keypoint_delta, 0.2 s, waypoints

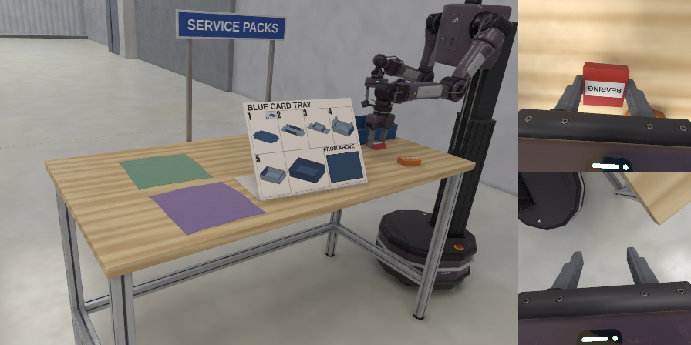R 640 416 2181, 0 100 0, -100 0 5, 60. L 500 469 1564, 0 100 0, 86 0 52, 55. Base. Camera 533, 2 37 93, 100 -7 0

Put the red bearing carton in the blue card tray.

R500500500 L501483525496500497506500501
